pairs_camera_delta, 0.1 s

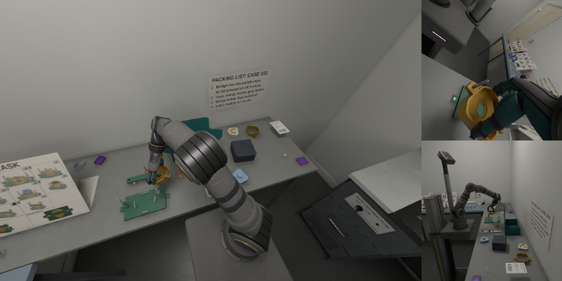R -230 142 608, -17 63 76, -21 73 -66, 75, tips 13 -4 105, 18 84 106, 3 84 105. Base. Camera 705, 0 -67 -74

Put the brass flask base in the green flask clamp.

position x=-53 y=+36 z=-34 rotation rx=+0.0 ry=-14.0 rz=-15.7 grip=-15 thumb thumb_x=+0 thumb_y=+30 thumb_z=+0 index index_x=-1 index_y=-20 index_z=+2 middle middle_x=+0 middle_y=-10 middle_z=+0 | base forward=+0 left=+0 turn_left=+0.0
